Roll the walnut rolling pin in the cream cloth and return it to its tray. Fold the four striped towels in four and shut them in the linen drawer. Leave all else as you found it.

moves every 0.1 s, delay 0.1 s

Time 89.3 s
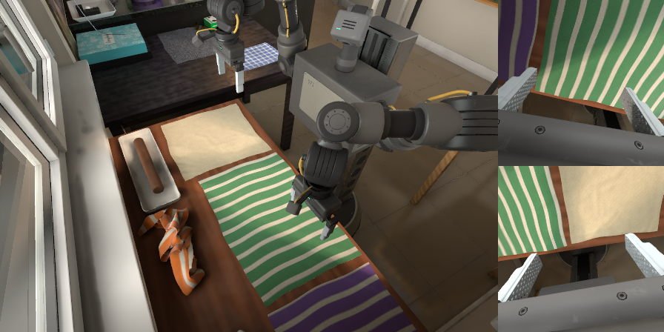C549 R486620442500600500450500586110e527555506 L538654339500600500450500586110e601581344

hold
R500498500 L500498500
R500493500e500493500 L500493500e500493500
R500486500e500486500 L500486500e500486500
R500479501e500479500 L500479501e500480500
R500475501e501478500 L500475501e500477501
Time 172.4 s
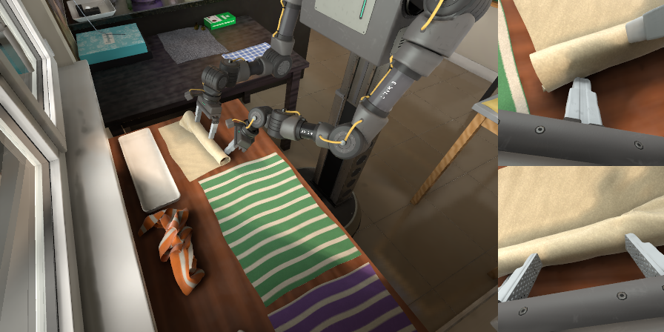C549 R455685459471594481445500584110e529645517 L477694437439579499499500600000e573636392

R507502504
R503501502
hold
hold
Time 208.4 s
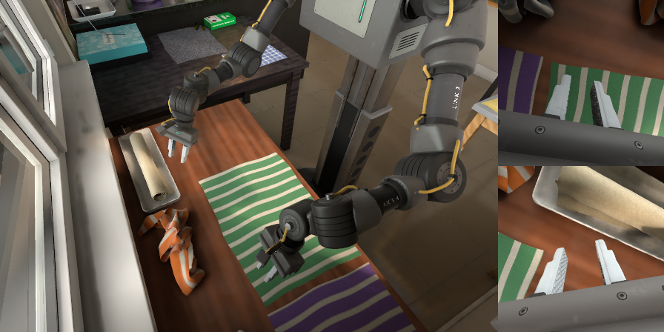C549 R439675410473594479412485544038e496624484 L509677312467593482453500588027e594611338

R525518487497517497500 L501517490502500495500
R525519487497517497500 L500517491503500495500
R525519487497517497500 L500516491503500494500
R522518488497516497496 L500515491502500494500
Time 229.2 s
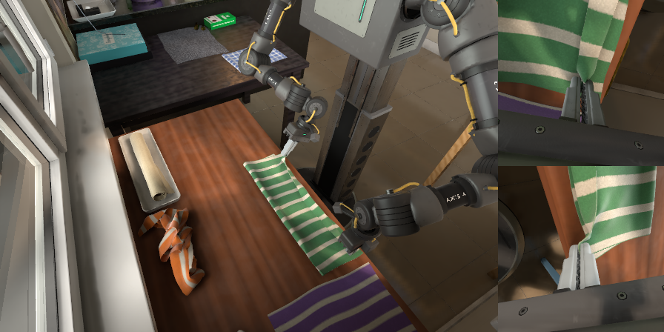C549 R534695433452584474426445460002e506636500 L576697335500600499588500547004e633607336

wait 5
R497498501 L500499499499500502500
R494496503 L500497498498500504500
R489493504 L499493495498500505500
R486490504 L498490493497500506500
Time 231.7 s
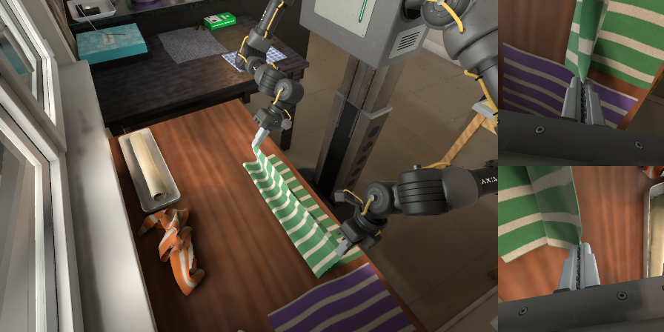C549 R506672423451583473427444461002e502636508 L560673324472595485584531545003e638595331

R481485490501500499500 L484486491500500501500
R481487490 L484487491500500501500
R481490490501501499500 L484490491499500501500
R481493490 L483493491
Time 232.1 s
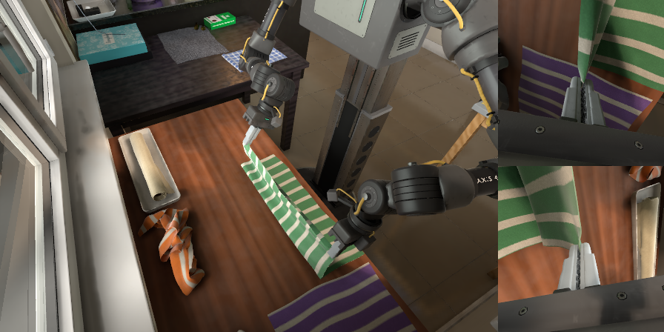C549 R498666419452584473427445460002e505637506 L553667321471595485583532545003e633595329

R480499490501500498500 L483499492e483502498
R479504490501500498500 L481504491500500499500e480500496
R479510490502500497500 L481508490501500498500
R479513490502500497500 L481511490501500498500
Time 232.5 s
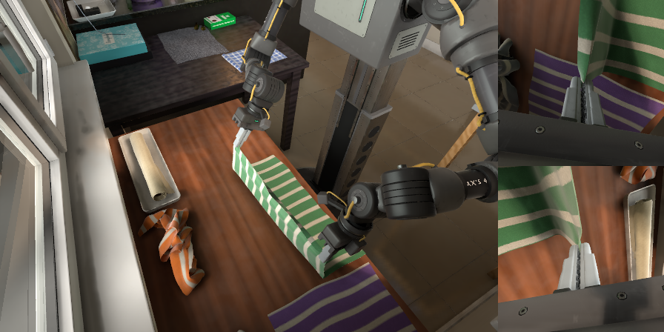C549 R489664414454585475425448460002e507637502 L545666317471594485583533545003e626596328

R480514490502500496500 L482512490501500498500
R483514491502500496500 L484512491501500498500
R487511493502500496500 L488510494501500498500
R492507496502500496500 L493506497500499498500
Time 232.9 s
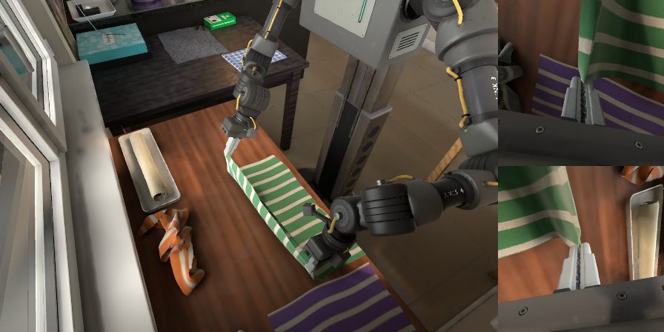C549 R481670410458588478422453458002e508636498 L538670312474596487584529545003e616599329

R498502500500500499500 L499501499499499500500
R504499503499500502500 L504498502498500502500
R509495505498500504500 L510495505498500504500
R513493507498500504500 L513492507498500505500
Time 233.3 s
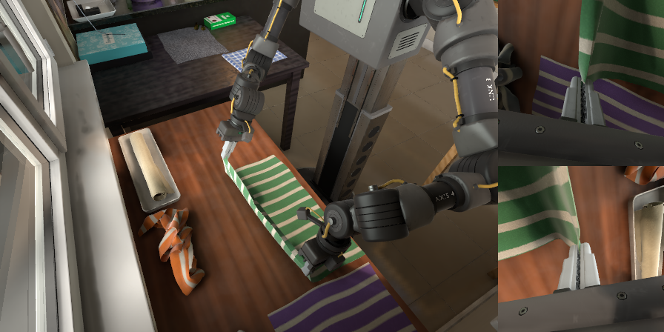C549 R479671409460589478422454458002e508636497 L536672312474596486584529545003e615600329

R516492509498500504500 L516491508498500505500
R517492510498500504500 L518492509497500504500
R518493510498500503500 L518493509497500504500
R517496510498500503500 L517496509497500505500
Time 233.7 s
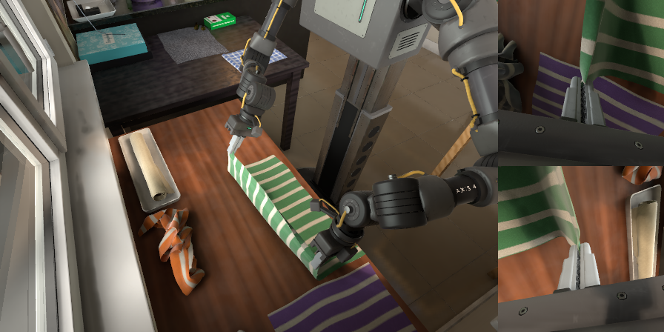C549 R485668412455586475425448459002e505636501 L542669315468593483582536544003e625598329

R517500509498500504500 L517500509498500506500e532495505
R516504509498500504500 L517504510497500506500
R518508509498500504500 L518508510496500507500
R520512510498501504500 L519511510496500507500
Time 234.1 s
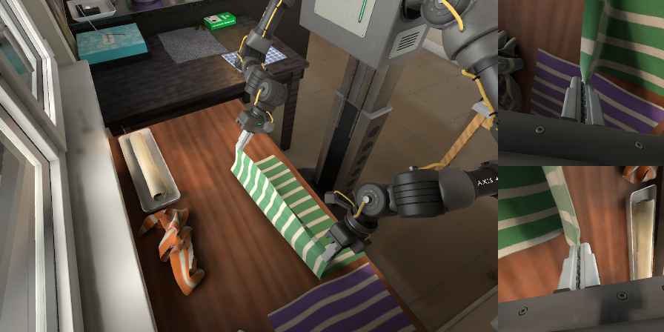C549 R492668416450582472428443461002e501635505 L549668319462590479579544543003e638595330

R520513510498500505500 L520513511497501507500
R519514510498500504500 L519514510496501507500
R517514510498500503500 L518515509496500507500
R515513508498500503500 L515514508496500507500
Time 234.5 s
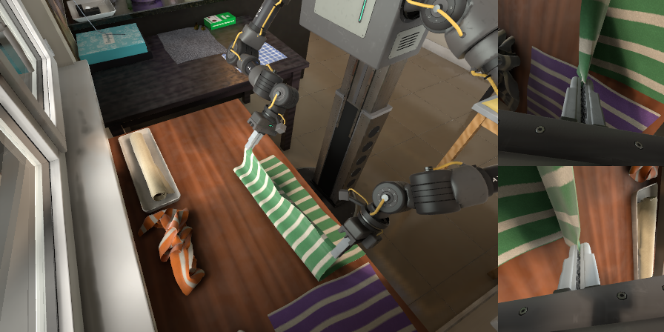C549 R500673420445578470431437463002e493630504 L557673323453585475575553540003e650592334

R511510506499500503500 L511510506497500506500
R507507504499500503500 L508506504498500505500
R503504503 L504503502
L501501500499500501500
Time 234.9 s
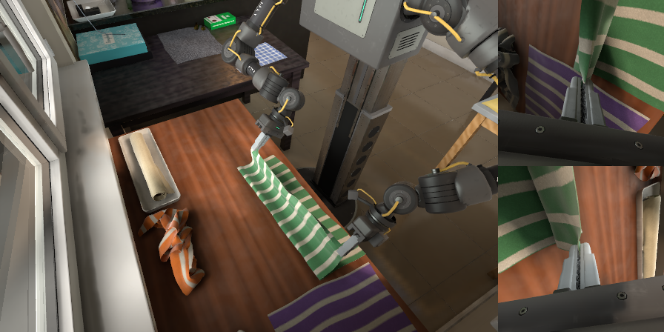C549 R505677423442575468434434465002e490626501 L562678325447580472570560538003e656592337

hold
R500500500 L500500500
hold
hold
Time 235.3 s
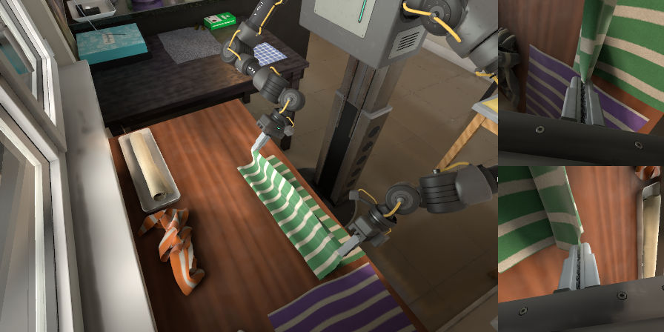C549 R505678423442575468434433465002e490626501 L562678325446579471570561537003e657592337

hold
hold
hold
R502501501500500501500 L502501502499500502500
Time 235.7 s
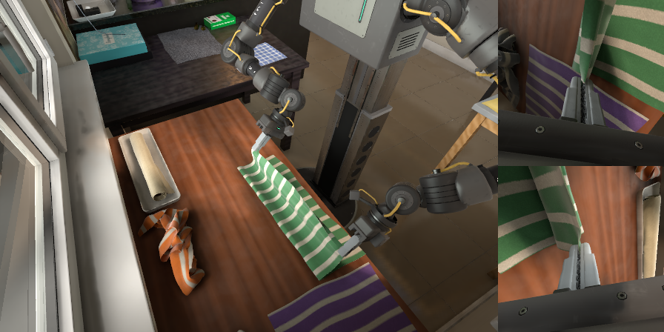C549 R505678423442575468434433465002e490626500 L562678325446579471570561537003e657592337

R504503503499500502500 L505502503498500504500
R508506505498500503500 L510505505498500505500
R511508506498500504500 L513506506497499505500
R514511507499501504500 L516508508496499506500
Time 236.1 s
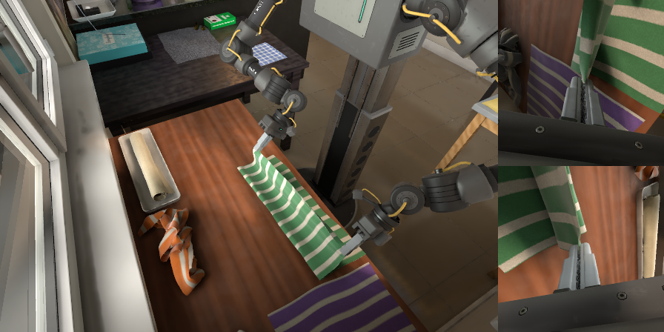C549 R507679424440572466436431466002e489624498 L565679327442576469566566536003e659592339

R514512507499501504500 L516509509496500507500
R514512507498500504500 L516509508496500506500
R513511507498500504500 L515509507496500506500
R511511507498500504500 L513510506497499505500
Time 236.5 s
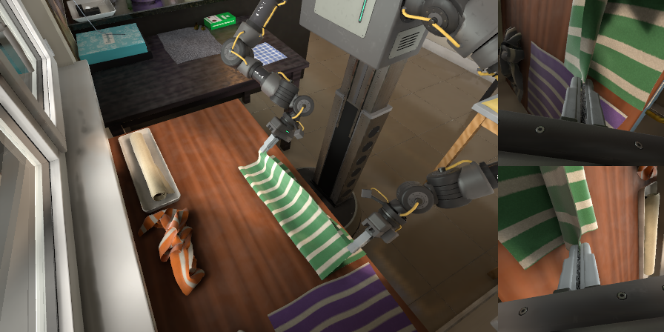C549 R513684427435568465440426468002e490623492 L571683330436569466561573533003e665595345

R511512506498500504500 L512512506497500505500
R510512506498500504500 L510514506497500505500
R511513505498501504500 L510515505497500505500
R510512505498501504500 L509514504498499504500
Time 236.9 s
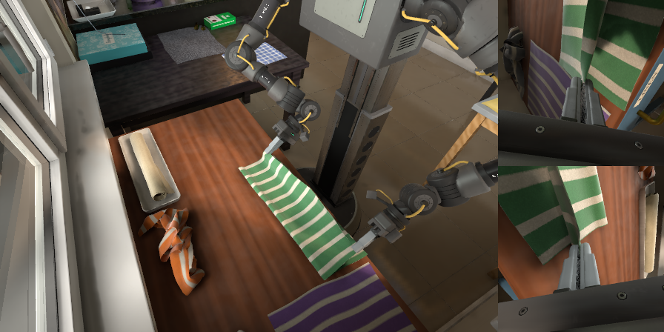C549 R517689429432563463445422470002e493623486 L575688332431563463555578530003e668600351

R509511505498500504500 L508513504498500504500
R507508504498500504500 L506510504498500503500
R504505503499500503500 L504507503498500503500
L502503501
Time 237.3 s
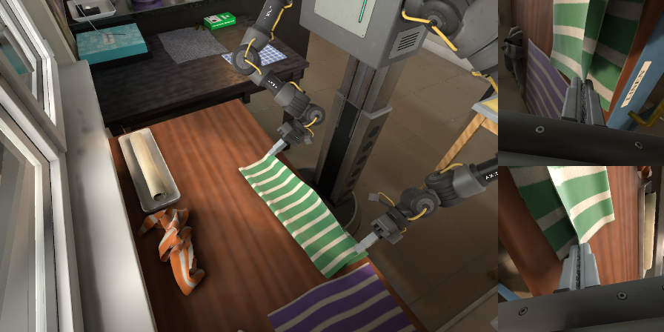C549 R520692431428558461449419473002e498624482 L578692334429559461552581528003e670605356

R500501501500500501510 L501502501500500501505
R500501500500500501507
R500501500500500500500
hold
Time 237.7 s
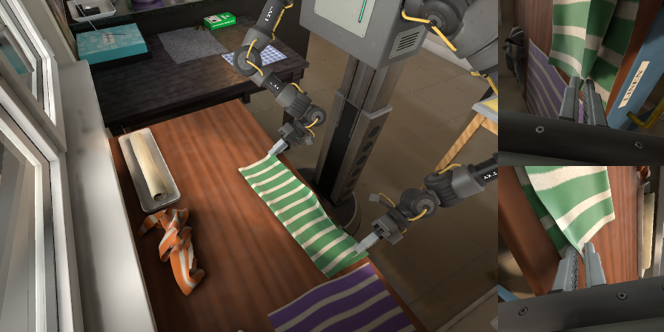C549 R521693431427557461450418473011e500624481 L579693334428557461550582527006e670606358

R500499500500500500506 L500499500500500500507
hold
L500500500
hold
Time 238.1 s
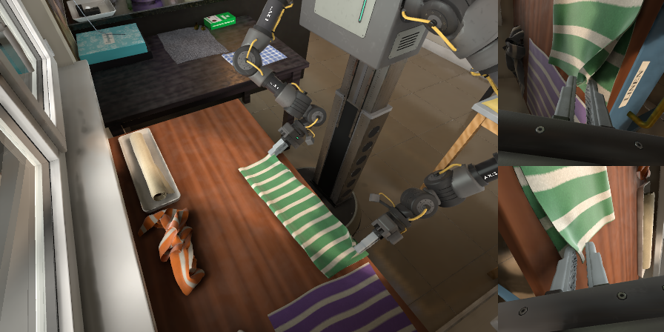C549 R521693431427557461450418473014e500624481 L579693334428557461550582527013e670606358

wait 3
R501499501 L501498501
R503497502 L503497502
R506495504 L506494503
R508493505 L508492504
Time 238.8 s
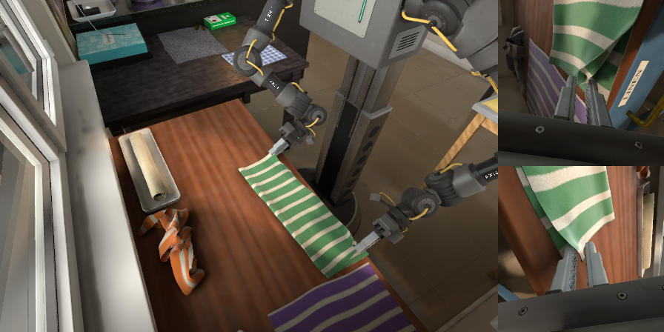C549 R522692431428557461450418473014e500624481 L580693334428557461550582527013e670606358

R509491506 L509491505
R510490506 L510491506
R510491505 L509491506
R509492505 L509491505
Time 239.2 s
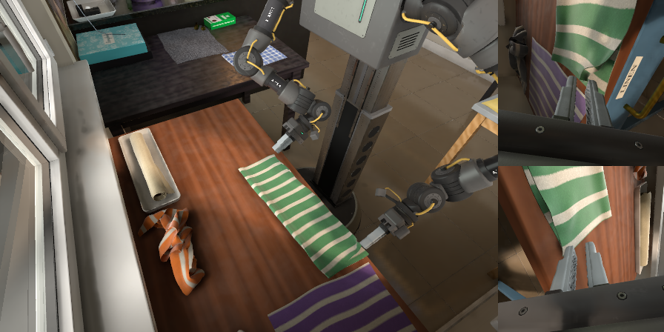C549 R526689434428557461450418473014e500625482 L583689336428557461550582527013e673602357

R507494504 L507493503
R504495503 L505495502
R502498501
hold
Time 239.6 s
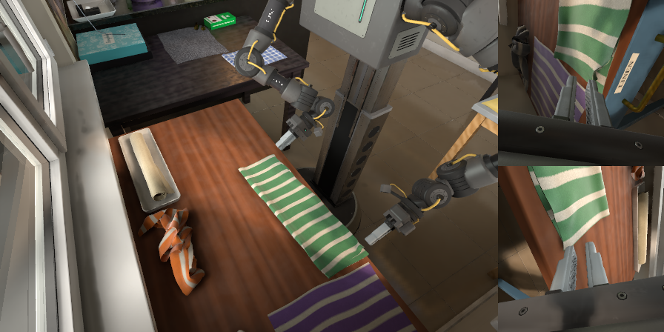C549 R528687435428557461450418473014e501626483 L586687338428557461550582527013e675599357

hold
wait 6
R500496500e499495498 L500496501e500496500
R500489500e499487498 L500489501e500489500
R500480500e499480499 L500480500e500480500
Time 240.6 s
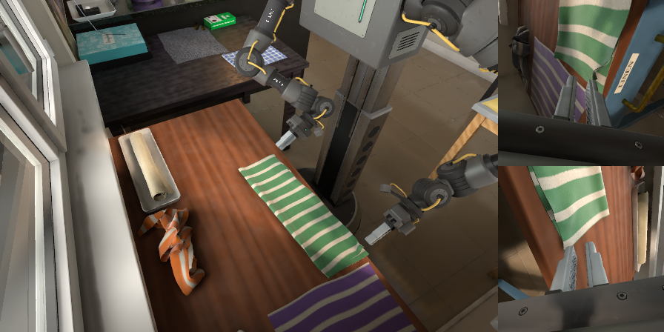C549 R528686435427557461450418473014e501626482 L586686338428557461550582527013e675598357

R500476501e500477501 L500475500e500476499
R500476501e500477501 L500475500e500476500
R500481501e501478500 L500481500e500480501
R500489500e501486499 L500489500e500488502
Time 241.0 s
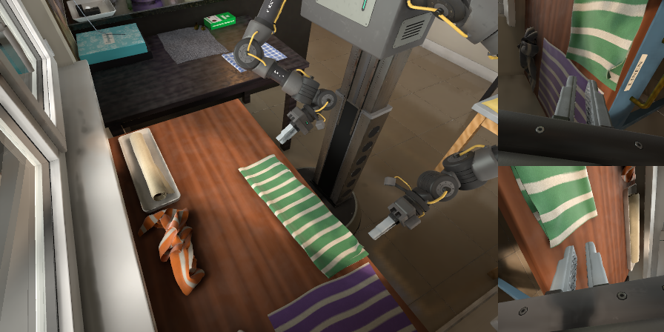C549 R528677435428557461450418473014e501617482 L586677338428557461550582527013e675589356

hold
hold
hold
hold
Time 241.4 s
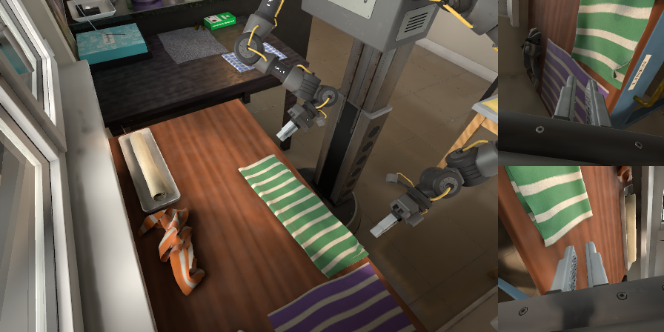C549 R528675435428557461450418473014e501614482 L586675338428557461550582527013e675587357

R498499502500500499503 L498499502503498499503
R495499504501500498506 L496500503505496499504
R490499508501500497500 L493500505507495499500
R486499511501500496506 L490500508508494499503
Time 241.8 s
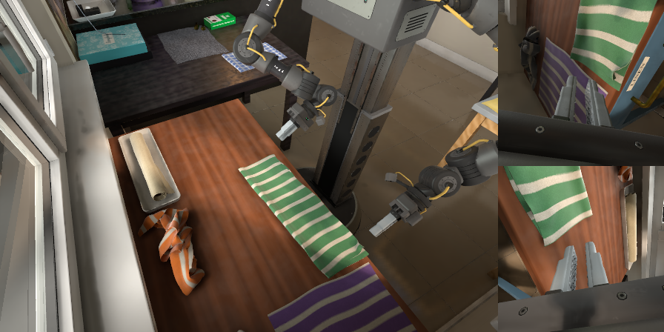C549 R527674436428558462449419472016e500613483 L585674338429559461550581531016e675586356

R482498514501500496500 L487499511510493499500
R479497516501500496500 L485500513510493498500
R476498518502499495500 L482500515511493498500
R474498519502499495505 L480500516511492498504
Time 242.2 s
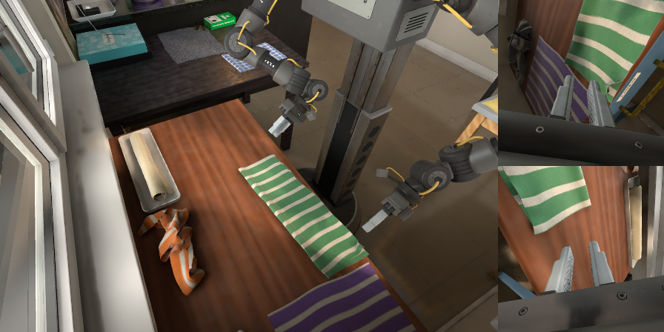C549 R521674441432563462445422471022e492611489 L581675342434565463548575546019e673588356

R474499520502500495500 L478500518512491498500
R474499520501500496503 L477500520513491498500
R475499519501500496500 L476500521513491499500
R475499518502500496500 L476501521513491498503
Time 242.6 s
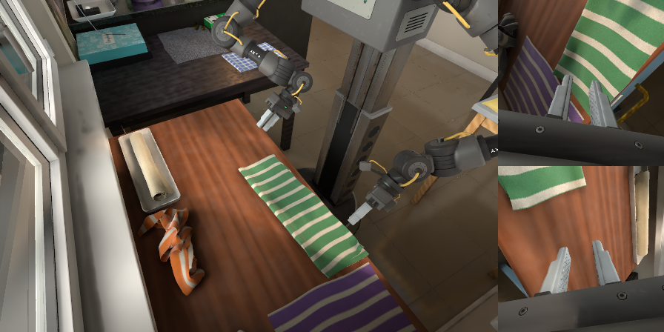C549 R510673449436568464440427469030e481605498 L572675349440572466543565563023e669594357

R475499517502500496500 L476501522513491498500
R475499516502500496500 L476500522513491498500
R473500517502500496500 L476500523513491498500
R471500518502500496500 L476500523512492498504
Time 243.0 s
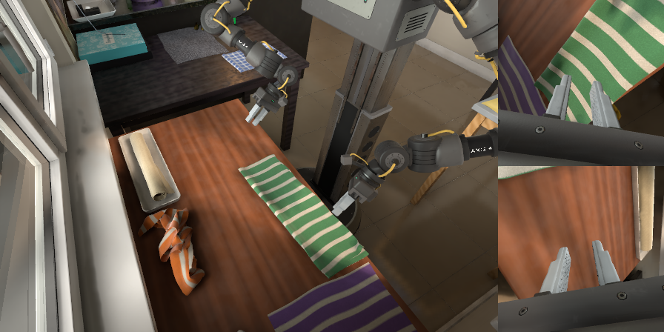C549 R500673456440572465436431467030e472598507 L562675358445579472535551578026e663602359

R469500519502500496500 L477501524513492499500
R468500519503500496500 L479501523512491499500
R467500519503500496500 L480501523510489498500
R468500519503500496500 L480501525508488498500
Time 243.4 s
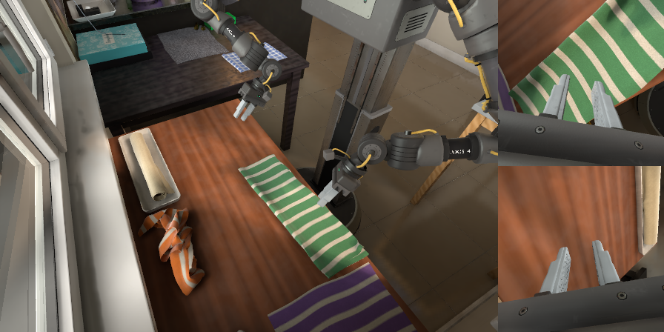C549 R488673463444576467432436465030e464588515 L553675367450584480525536590030e653609359

R469500518502500496500 L479502527507487498500
R470500518502500496500e487470512 L479504529507486498500
R472500516502500496500e491478522 L478504530507485498500e471526527
R475501516502500496500e495488533 L477505532508485498500e468523524
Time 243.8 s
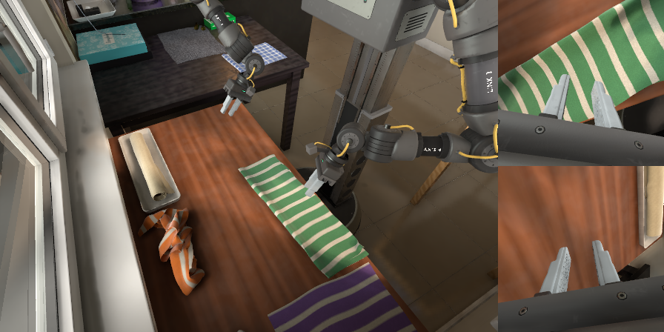C549 R477673469448580470429440463030e458575519 L546676376455587480512527595030e643620368

R478500513502500497500e499494534 L476505533508485498500e465518517
R483500510502500497500e501498530 L477505533507485498500e463514512
R488500507502500497500e502499522 L477506532507485498500e462512511
R492499504e501500515 L478506531507486498500e463511513
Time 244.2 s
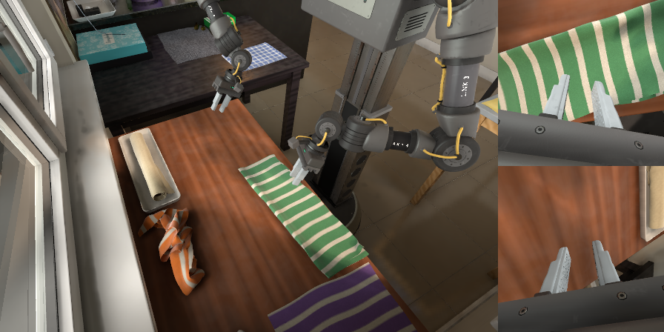C549 R467673475452583472426444461030e457572532 L536678389461590481492517598030e629627375

R496499502501500499500 L479506529507487498500e466510517
L480507529507487498500e470510521
R500500500 L481507528506487498500e473509524
L482507526506488499500e476508523
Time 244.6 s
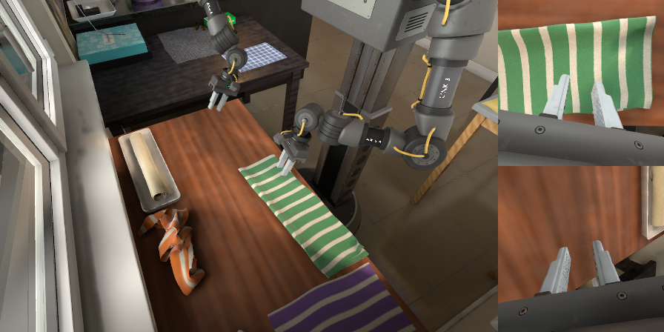C549 R464673477454585474425447460030e457572536 L527681402468593483470507595030e615631381

L484507522506489499500e480506522
L485507518505490499500e482504520
L487507515503493499500e483502515
L488508514501496500500e483501509
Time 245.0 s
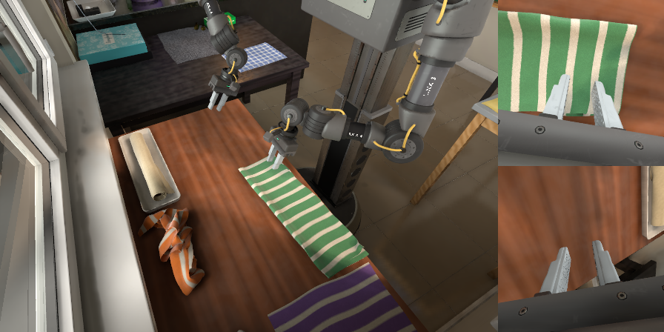C549 R464673477454585474425447460030e457572536 L520684412473595486456501590030e606634389

L488508513500497500500
L488509511499497500500
L488509511500497500500
L489510510500497501500
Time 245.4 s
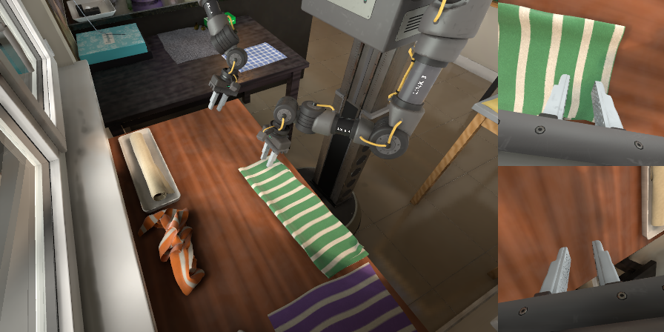C549 R465673477454585474425447460030e457572536 L515687417474595485451500587030e599634393

L491510509
L492509507500498500500
L494508505500498500500
L496508504
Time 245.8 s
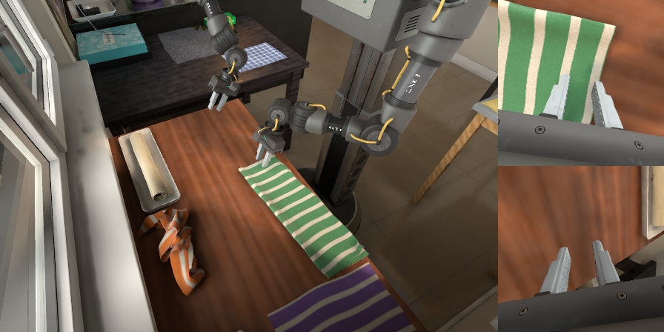C549 R464673477454585474425447460030e457572536 L511692420474595484448500585030e594634396

L499508501500499500500
L500507500
L500506500
L500504500
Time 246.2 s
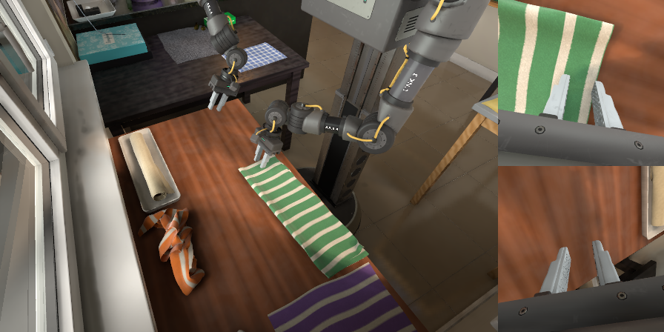C549 R464673477454585474425447460030e457572536 L510695421474595483446500584030e593634397

L500502500
hold
hold
hold
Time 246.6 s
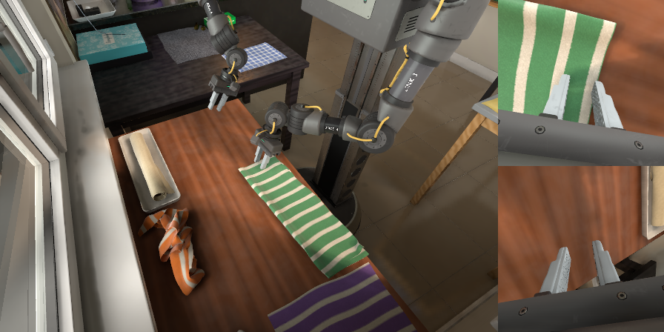C549 R464673477454585474425447460030e457572536 L510696421474595483446500584030e593634398

L501500499
L502502498
L502503497
L501503498
L500503498
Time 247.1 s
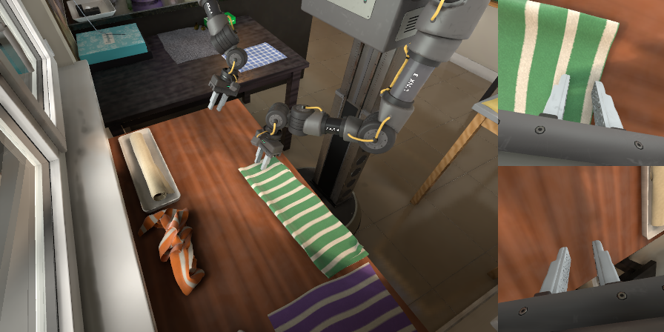C549 R464673477454585474425447460030e457572536 L510697421474595483446500584030e594634398

L499504499
hold
hold
L500503499500500500495
hold
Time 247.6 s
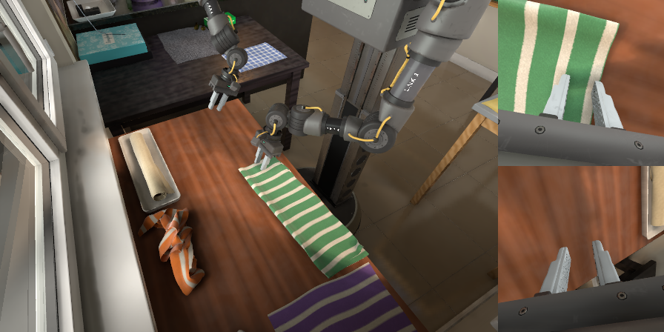C549 R465673477454585474425447460030e457572536 L510697421474595484446500584030e594634398

L501503498
L501504498
L501504498499500499495
L501503498
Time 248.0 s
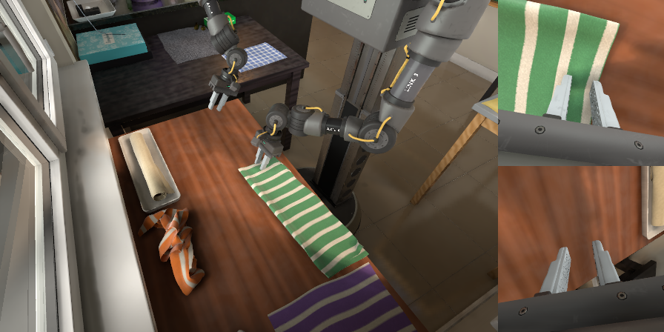C549 R465673477454585473425447460030e457572536 L510697421474595484446499584025e594634398

hold
hold
L502504498500500500495
hold
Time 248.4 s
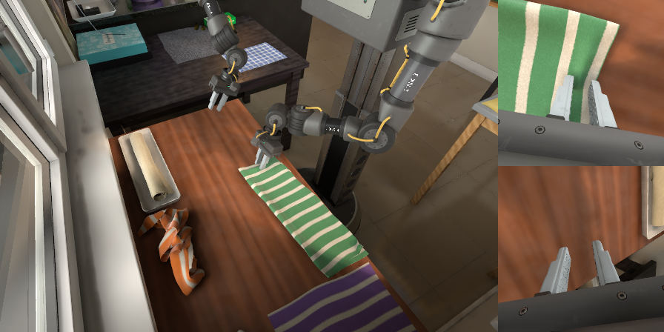C549 R465673477454585474425447460030e457572536 L510697421474595484446500584021e594634398

L502504497
hold
L502504498499500499496
L502504498
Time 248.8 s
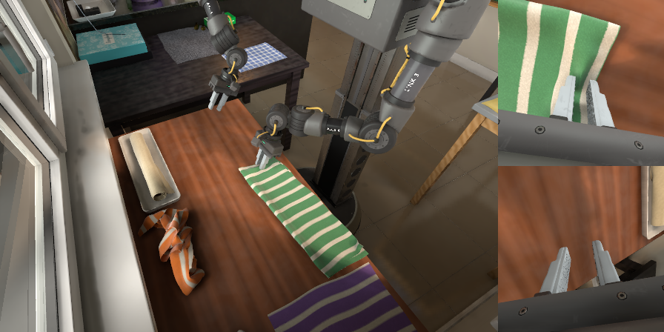C549 R465673477454585473425447460030e457572536 L510697420473595484446499584016e594634398

hold
L502504498500500499500
L502504498500500499495
hold
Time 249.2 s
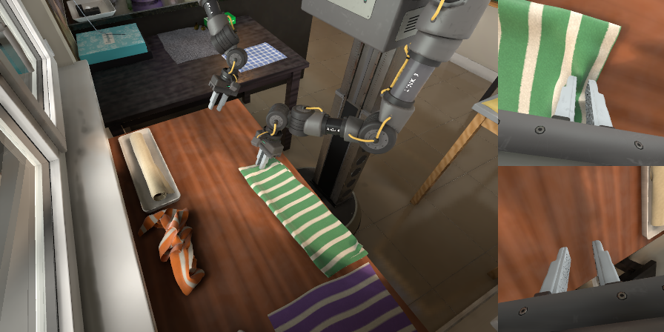C549 R465673477454585473425447460030e457572536 L510697420474595484446500584013e594634397

L501504498
hold
L502504498500500499497
L502504497
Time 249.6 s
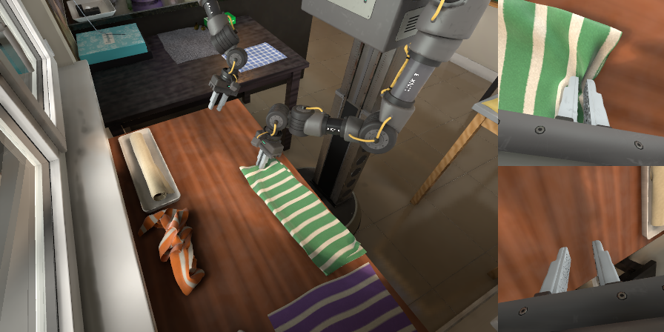C549 R465673477454585473425447460030e457572536 L510697420474595484446500584007e594634398

hold
hold
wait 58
L502501497500500500500
L503498496
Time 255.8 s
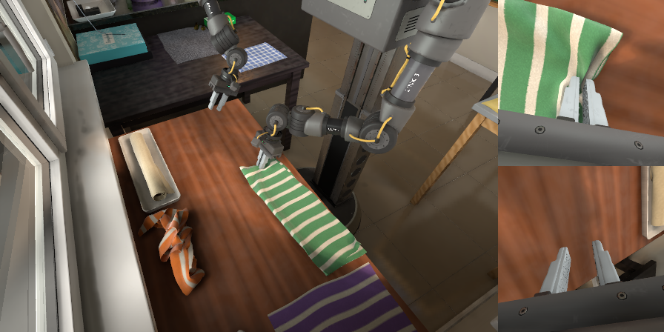C549 R465673477454585473425447460030e457572536 L510697420474595484446499584007e595634398

L504494495501500501500
L504490495502500502500
L505488493503500502500
L506486491503500502500
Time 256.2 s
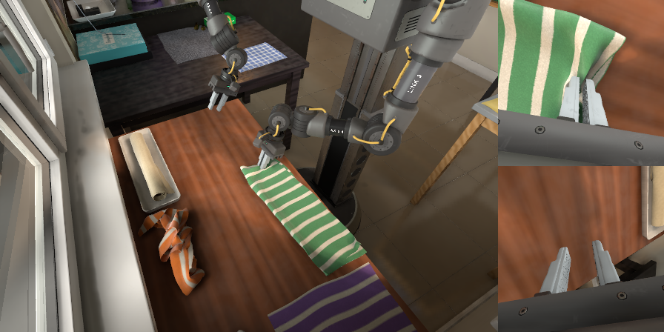C549 R464673476454585474425447460030e457572536 L511694418473595486447497584005e598634396

L508484489504500502495
L508482487505500503500
L509482487505500503500
L508483488504500503500
